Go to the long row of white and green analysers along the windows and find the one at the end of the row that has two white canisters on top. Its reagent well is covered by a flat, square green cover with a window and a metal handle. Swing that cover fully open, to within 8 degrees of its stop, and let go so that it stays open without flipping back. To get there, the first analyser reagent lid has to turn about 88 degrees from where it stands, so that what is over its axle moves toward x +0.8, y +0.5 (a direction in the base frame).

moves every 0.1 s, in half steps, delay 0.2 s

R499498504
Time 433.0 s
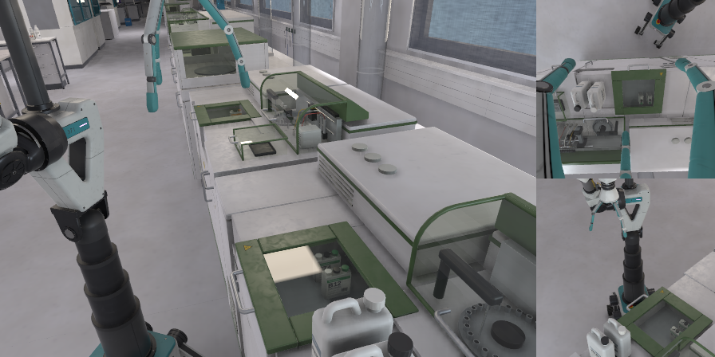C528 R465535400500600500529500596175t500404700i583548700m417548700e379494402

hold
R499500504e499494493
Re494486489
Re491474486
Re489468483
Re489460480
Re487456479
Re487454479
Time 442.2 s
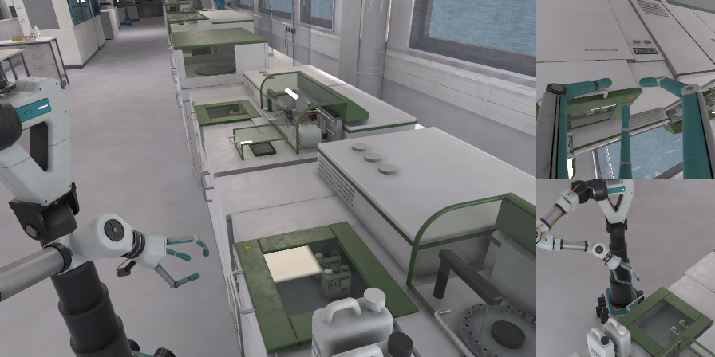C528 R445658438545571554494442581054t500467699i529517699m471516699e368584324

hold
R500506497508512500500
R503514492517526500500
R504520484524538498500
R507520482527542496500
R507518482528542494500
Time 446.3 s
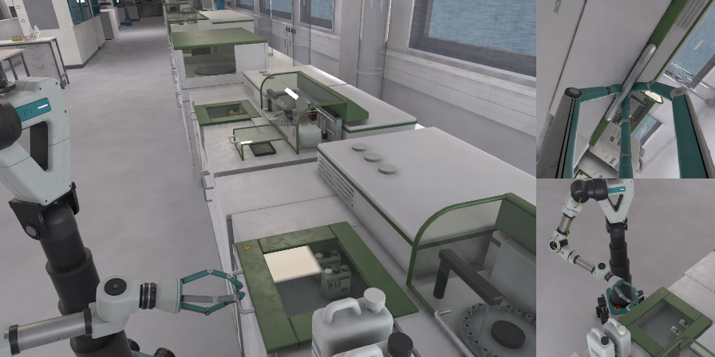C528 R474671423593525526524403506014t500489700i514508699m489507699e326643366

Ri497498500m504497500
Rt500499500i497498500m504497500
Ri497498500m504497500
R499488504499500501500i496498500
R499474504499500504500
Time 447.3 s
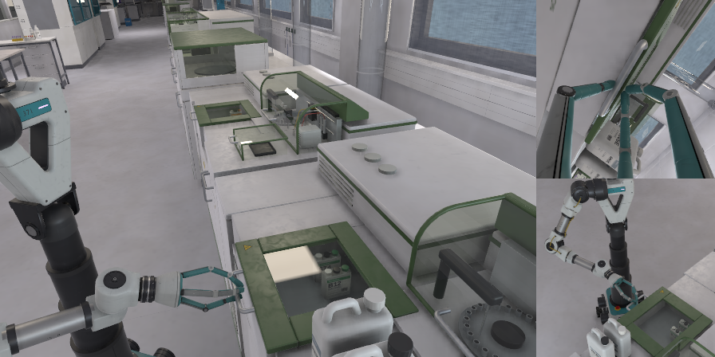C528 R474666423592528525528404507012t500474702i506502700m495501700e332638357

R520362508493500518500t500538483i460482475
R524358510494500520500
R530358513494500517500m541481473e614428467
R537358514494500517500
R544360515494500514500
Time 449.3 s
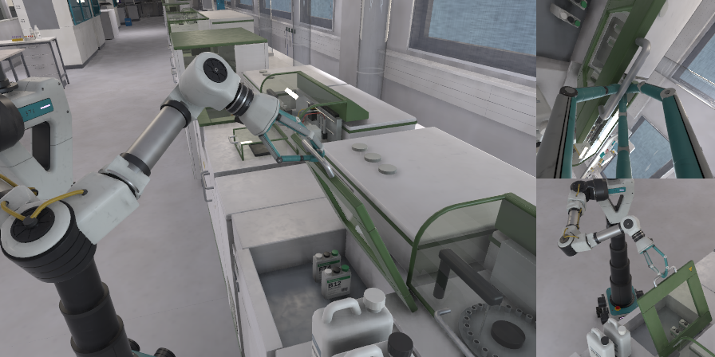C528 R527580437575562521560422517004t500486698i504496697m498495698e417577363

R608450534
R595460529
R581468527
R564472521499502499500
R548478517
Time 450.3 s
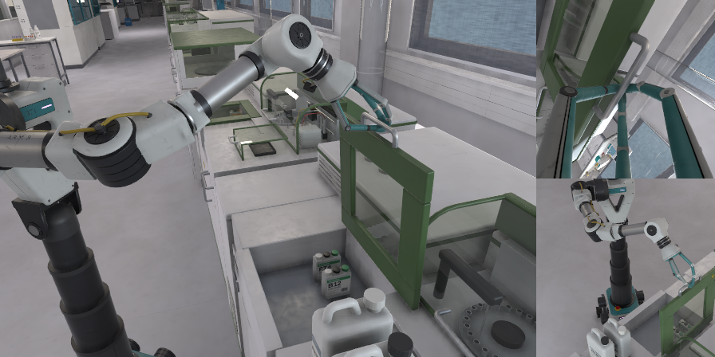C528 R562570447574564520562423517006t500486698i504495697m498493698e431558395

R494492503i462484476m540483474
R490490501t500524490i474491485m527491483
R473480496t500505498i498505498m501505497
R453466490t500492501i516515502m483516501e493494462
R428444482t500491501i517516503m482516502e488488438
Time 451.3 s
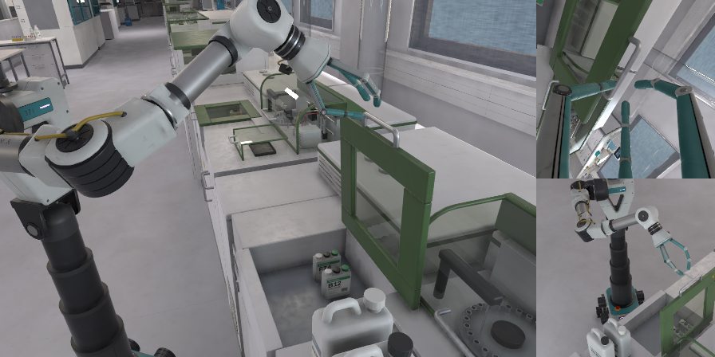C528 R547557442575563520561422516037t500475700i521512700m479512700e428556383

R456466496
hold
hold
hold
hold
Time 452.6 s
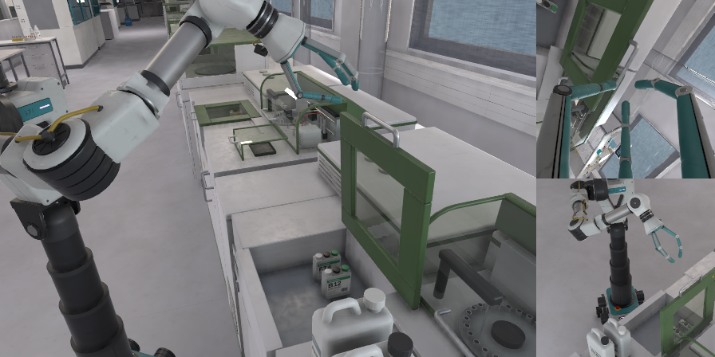C528 R537548440574564520562423517036t500476699i521512700m479512700e426553376

done
